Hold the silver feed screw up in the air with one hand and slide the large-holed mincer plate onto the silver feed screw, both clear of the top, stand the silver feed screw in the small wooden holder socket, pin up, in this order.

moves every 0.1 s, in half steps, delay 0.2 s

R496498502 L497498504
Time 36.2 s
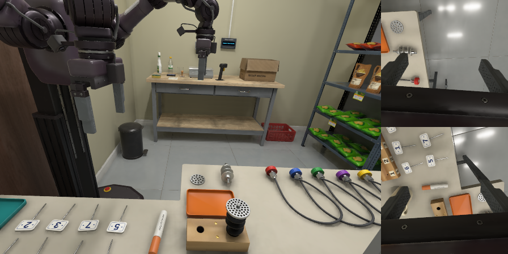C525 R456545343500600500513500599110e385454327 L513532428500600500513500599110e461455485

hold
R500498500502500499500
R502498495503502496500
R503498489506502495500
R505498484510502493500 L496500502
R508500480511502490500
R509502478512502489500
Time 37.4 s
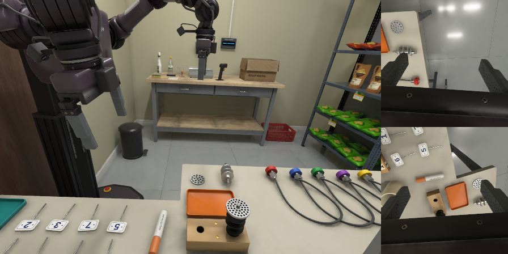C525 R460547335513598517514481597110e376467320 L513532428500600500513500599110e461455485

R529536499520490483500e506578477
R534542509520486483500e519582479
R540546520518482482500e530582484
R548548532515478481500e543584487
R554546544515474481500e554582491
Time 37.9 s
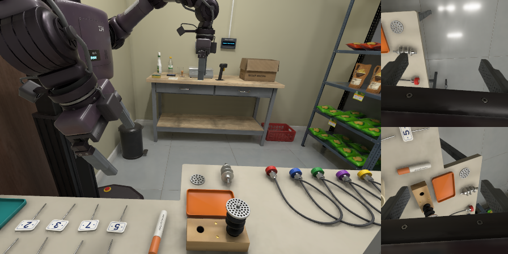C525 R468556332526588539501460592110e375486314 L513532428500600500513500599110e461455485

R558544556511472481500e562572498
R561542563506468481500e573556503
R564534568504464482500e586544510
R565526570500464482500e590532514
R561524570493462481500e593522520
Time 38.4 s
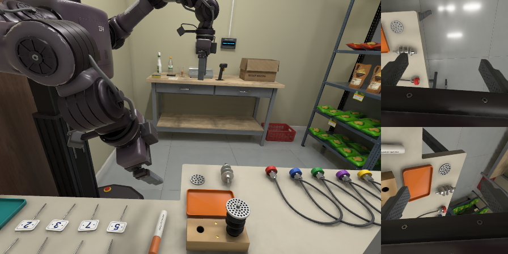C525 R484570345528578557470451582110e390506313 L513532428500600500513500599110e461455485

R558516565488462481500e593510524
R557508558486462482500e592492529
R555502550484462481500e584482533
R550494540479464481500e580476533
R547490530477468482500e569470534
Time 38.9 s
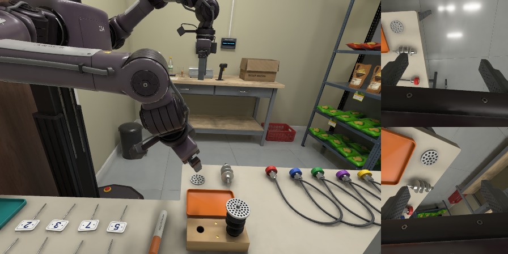C525 R502576363518577561434464566110e414509319 L513532428500600500513500599110e461455485

R545486522478470484500e566462536
R540482513477472485500e558462535
R538478508477476485500e547466534
R533478503478480489500e543464532
R529480499481482489500e535468529
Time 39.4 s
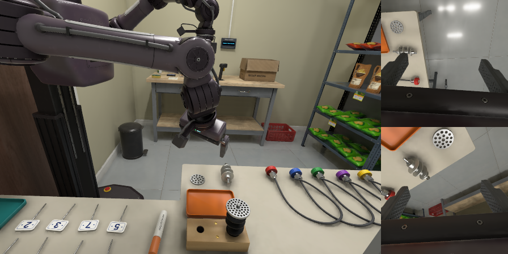C525 R515573370514586549412488546110e431500327 L513532428500600500513500599110e461455485

R523478497484486490500e526478525
R516482496487490493500e520480521
R509488500491494496500
R504492500
hold
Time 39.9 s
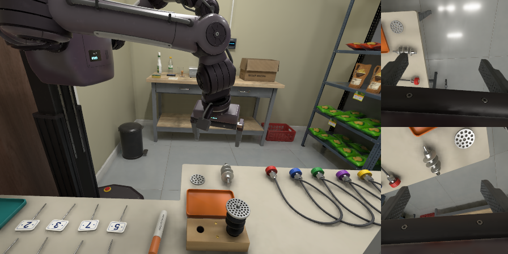C525 R523568369515592537405503532110e438492334 L513532428500600500513500599110e461455485

hold
hold
hold
R496498505
R494496505
hold
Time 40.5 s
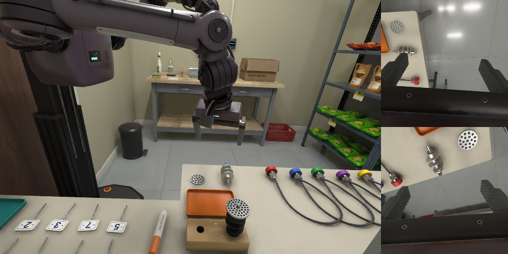C525 R524567369516592535405505531110e439491334 L513532428500600500513500599110e461455485

hold
R497498504500498500500
hold
R497498504500500500460 L497500504500502500462
L497504499497508499500
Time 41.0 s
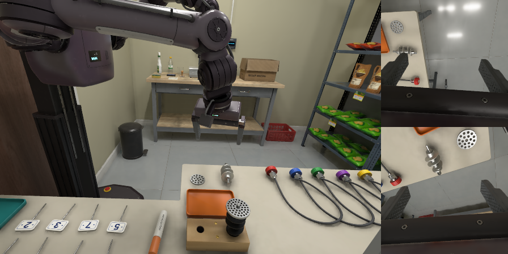C525 R524567369516592535405505530110e439491334 L513532428500600500513500599110e461455485

L497510495495518498500
L496520488494536496500
L496528484491550496500
L496532479490558494500
L497534477488562490500e510506511
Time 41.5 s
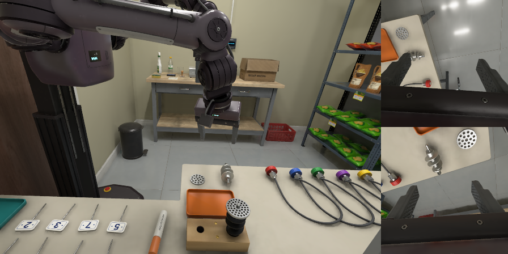C525 R524567369516592535405504531074e439491334 L513536426501600496534503594095e462456487

L497534477488564490500e507504510
L496534479489562488500
L496534479491562487500
L498532479491562487500
L497534477492562484500
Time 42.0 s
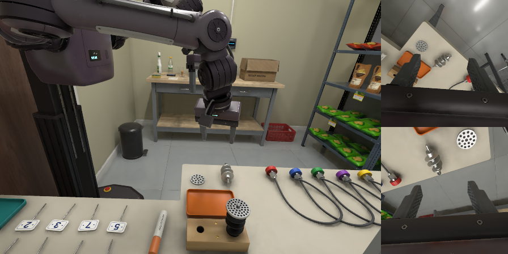C525 R524567369516592535405504531070e439491334 L512546419505599485581505558072e464457491

L497536477491560482500
L497534477490560480500e505510493
L498532479492560480500e507514496
L496532479494560479500e514524497
L498534479493560477500e518532500
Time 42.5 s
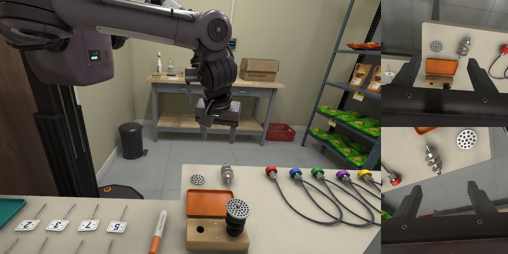C525 R524567369516592535405504531070e439491334 L512556412508596473600492502072e465460491

L497534477493560474500e518534500
L497532477493558474500e518538500
L497532477495558473500e514534497
L496532479496558471500e514534497
L496532479495556469500e516538501
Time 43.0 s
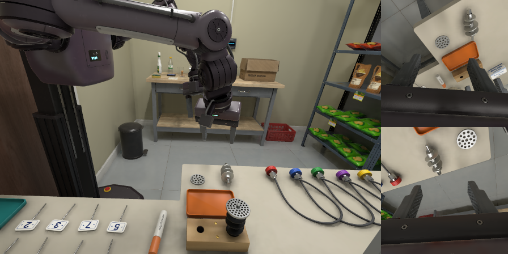C525 R524567369516592535405504531070e439491334 L512565405511592462581470449072e469467492

L496534479495556469500e515540499
L498534479497556468500e514542497
L498532479496556466500e513544500
L498532479496554466500e511540495
L495532478497552463500e509540491
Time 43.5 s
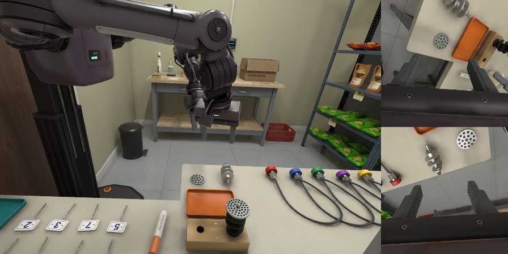C525 R524567369516592535405504531070e439491334 L512575398514587452530450419072e473476492

L495532478498552461500e508540489
L496532479498552461500e508544489
L496532479498552461500e507546492
L496532479500550460500e506552495
L495532478500548457500e504554495
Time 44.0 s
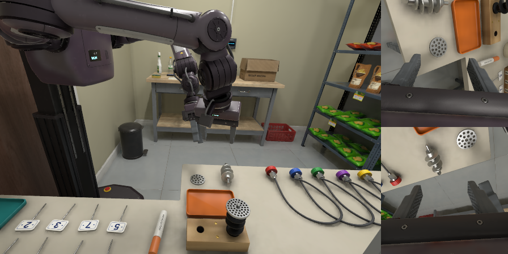C525 R524567369516592535405504531070e439491334 L511585391517580442469449420072e475486491

L498532479500548455500e503552492
Re508502507 L497530477500548455500e499548489
L496532479500546455500e498552492
L496530479500542455500e496558497
L495528482500538457500e495550491
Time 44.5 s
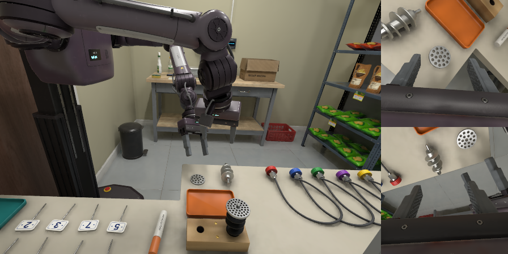C525 R524567369516592535405504530070e439491334 L511594385520572434420473446072e476499490

L498518487500528469500e495538494
L496510493499518480500e496530500
L497504499499508489500
hold
hold
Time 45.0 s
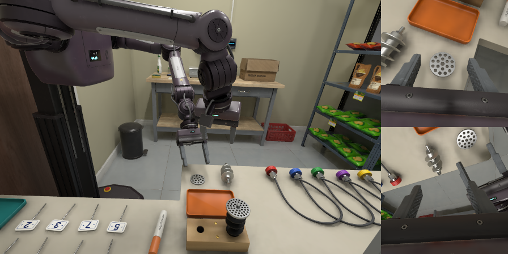C525 R524567369516592535405504531070e439492334 L511601380522566428404500471072e475510490

hold
hold
L497498504
L496496505
hold
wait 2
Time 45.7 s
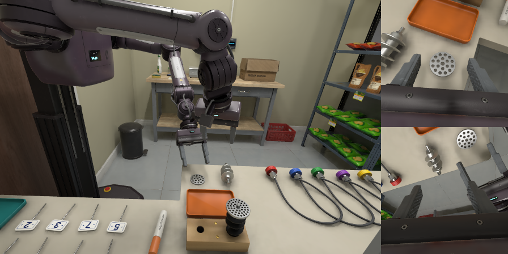C525 R524567369516592535405504531070e439492334 L510600381522566428404500471072e475510490

L501506497
L503516492
L504528487
L506536481
L505538484500500500500
L502530490
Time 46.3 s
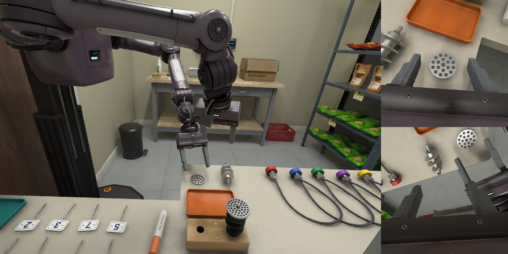C525 R524567369516592535405504531070e439492334 L511604379522566428404500471072e474513487

L501518497
L498510501
hold
hold
L497498504500500500460
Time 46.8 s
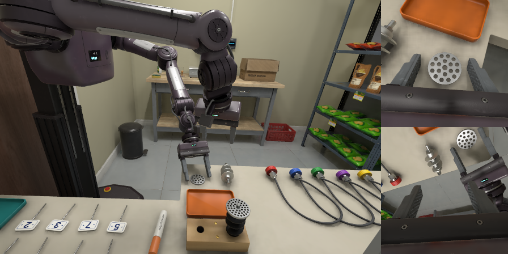C525 R524567369516592535405504531070e439492334 L513612376522566428404500471072e471520481

L497498504500500500460
L499498503500500500460
hold
hold
L496496502500500500460
L497496504500500500460
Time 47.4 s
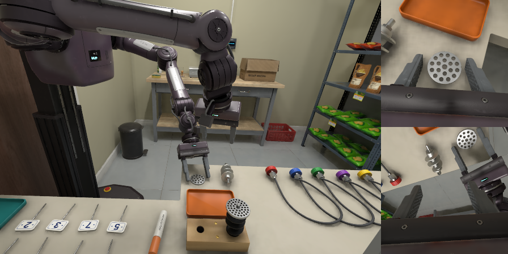C525 R524567369516592535405504531070e439492334 L512612376522566428404500471058e471520481

L499498503500500500490
L498498501500500500490
L496498502499500498490
hold
L497498504500500500500
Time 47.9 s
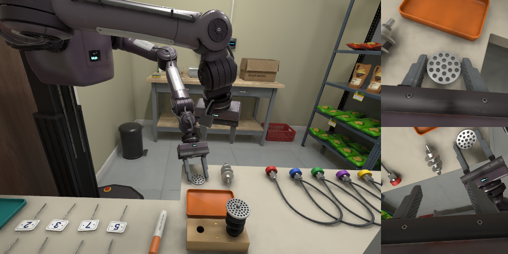C525 R524567369516592535405504531070e439492334 L512612376522566428404500471053e471520481

hold
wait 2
L497486504
R499502503499500498490 L496470505
R505516506499496498500 L489446510500506500500
R512536510500492496500 L482424518500514500500
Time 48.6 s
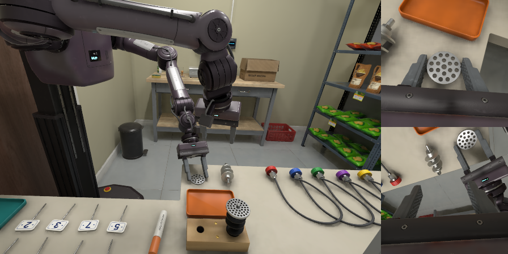C525 R524567369516592535405504531070e439492334 L512611376522566428404500471053e472519482

R524566517501486493500 L473406527503524501500
R532588519502482490500 L465398533503532501500
R536596522501480488500 L463396537500534500500
R532590519501482488500 L462404535498532501500
R523566515502486490500 L471426526498526501500e498448526
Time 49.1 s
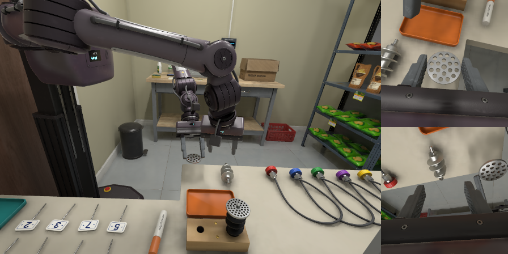C525 R530581372516591538403509521060e444498340 L507590381510567427401500487053e476502493

R514540511500492491500 L480452517498516501500
R505518504 L488476508498508501500
R498504501499500498500 L495492503
hold
hold
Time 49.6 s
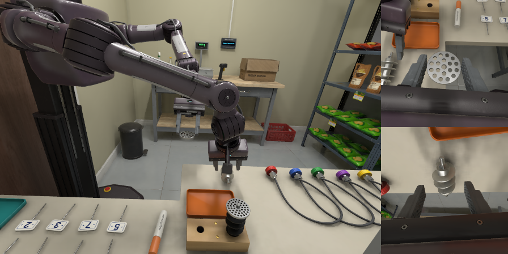C525 R536598375518590540402516510060e450508349 L500574387495566425400500506053e476489501

R499504512
R501516520
R504532529
R508542537
R508542537
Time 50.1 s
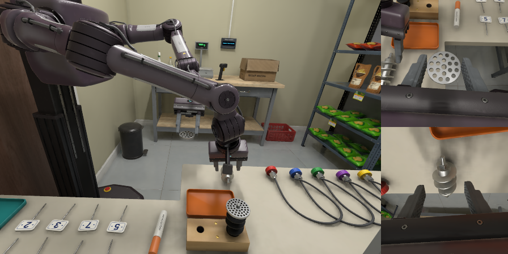C525 R537600377519590540402516510060e451509351 L500574387495566425400500507053e476489501

R505536527
R501522515
R496510506
hold
hold
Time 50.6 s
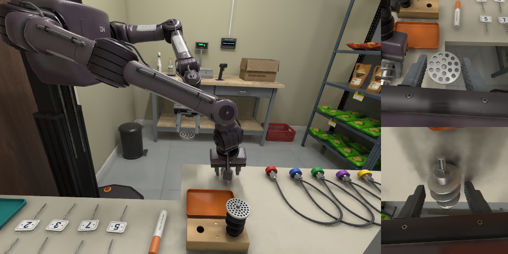C525 R540610384518590540402516510060e455516361 L501574387495566425400500507053e476489501

R495498503500500500460
R495498503500500500460
R495498503500498500460
hold
hold
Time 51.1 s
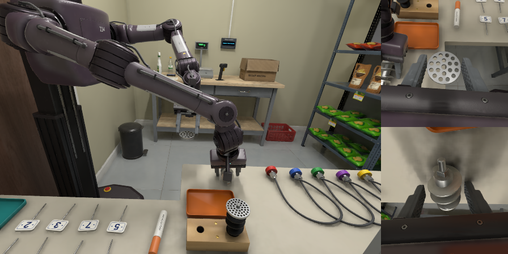C525 R540611384518590540402516510060e455517362 L500574387495566425400500507053e476489501

R494496501500502500460
R494496501500502500490
R494496501500500500490
R494496501500500500490
hold
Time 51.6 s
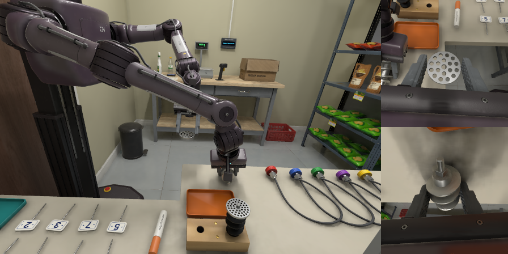C525 R540611384518589541402516510045e455517363 L501574387495566425400500507053e476489501

hold
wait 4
R491494500
hold
R492494502
hold
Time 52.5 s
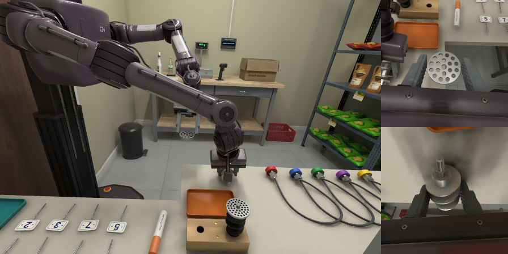C525 R539611384518590541402515510045e455517362 L501574387495566425400500507053e476489501

hold
R492482502
R489468501499498498500
R485456497498492492500
R481448494499484485500e480466443
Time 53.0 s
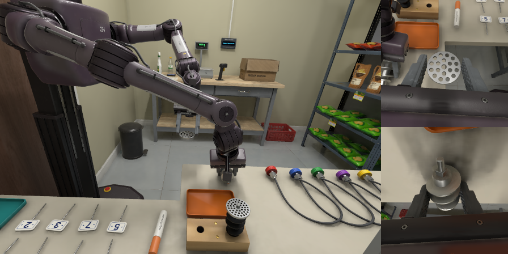C525 R539610384518589541402516510045e454516360 L501574387495566425400500507053e476489501

R479460486496470475500e473470442
R479476481492458463500e468482442
R481488476492454457500
R483490475490452454500
R481490476487452453500
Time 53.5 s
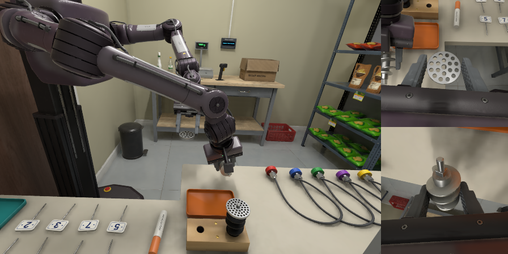C525 R535600381526587542407535487045e446508343 L500574387495566425400500507053e476489501

R481488476484454452500
R481488476483456453500
R478490475480456452500
R473490478477458451500 L499498498
R465490480477460451500 L498498492
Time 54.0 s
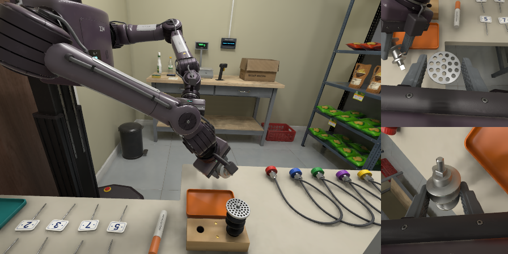C525 R531598373543577547446564445045e434506330 L500574387495566425400500507053e476489501

R455490483474460450500e454492472 L495498487
R447490484473462451500e450500472 L494496485
R446488487472464449500e443510473 L496496484
R444490488470466450500e441514476 L498496483
R444488488469468448500e441516481 L496496484
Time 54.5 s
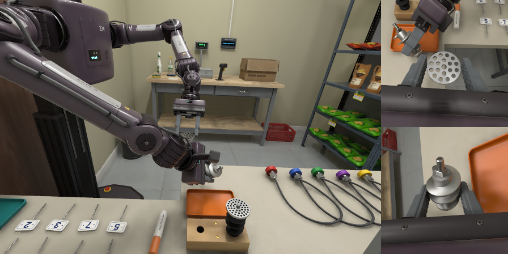C525 R520596367558564550503560420045e419504320 L500574384495566425400500507053e476490498

R445488485467468449500 L496498484
R447490489466472452500 L496500484
R453488495468476456500e462508492 L497498486
R464490509476484465500e476512497 L498498492
R481488523486490478500 L498498496
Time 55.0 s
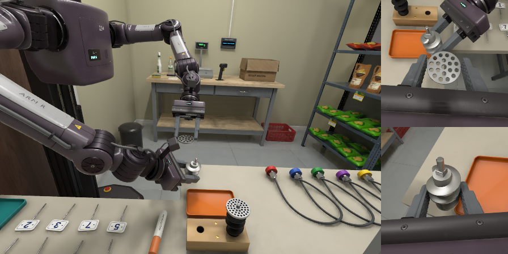C525 R506594363570549552549520415045e403506315 L500574378495566425400500507053e476491493

R491490527493494490500
R498494521 L499498503
R499494512
hold
R496496502
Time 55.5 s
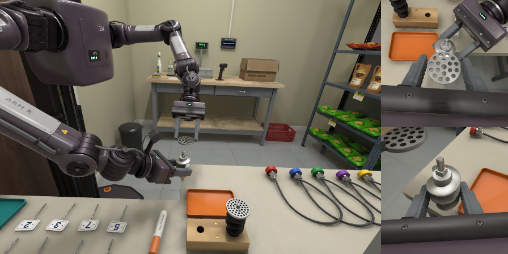C525 R501592367574542553559499419045e399507314 L500574377495566425400500507053e476491492

hold
hold
hold
R501498502
R504498503
hold
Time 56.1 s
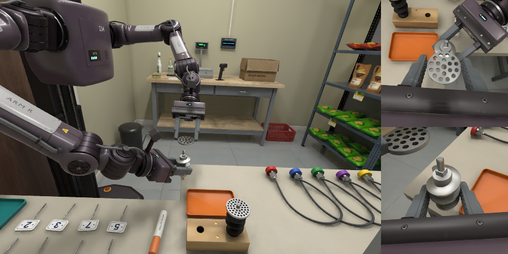C525 R501592368574542553559500419045e399507314 L500574377495566425400500507053e476491492

hold
hold
L496496493
L495496482
L494496467
L494496454
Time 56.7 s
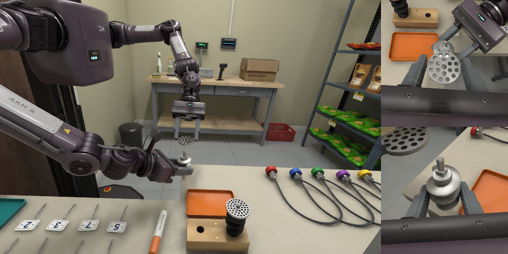C525 R502592368574542553559500419045e399508314 L500573376495566425400500507053e476491491

L495496455
L497498468
L497500486
hold
hold
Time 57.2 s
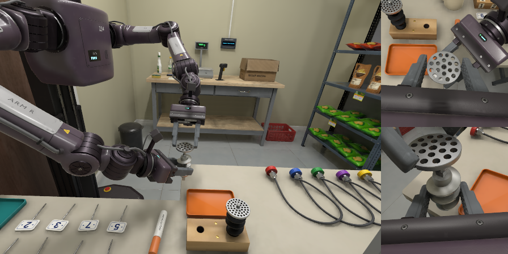C525 R502592368574542553559500419045e399508314 L499573365495566425400500507053e474494482

L499498503
hold
L496498502
hold
hold
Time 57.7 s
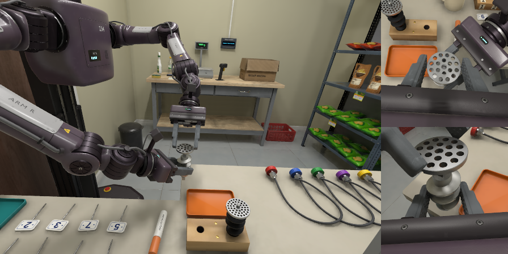C525 R502592368573542553559500419045e399508314 L499574364495566425400500507053e474494481

hold
L497500504
hold
L498502501
hold
L497502504
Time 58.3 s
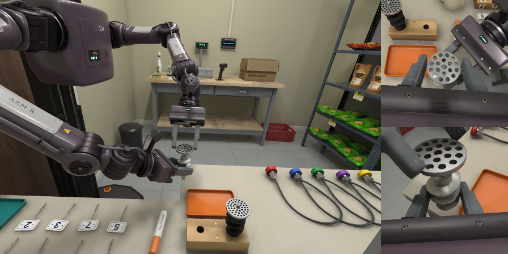C525 R502592368574542553559500419045e399508314 L499574364495566425400500507053e474495481

L497502504
L497502504
L497502504
hold
hold
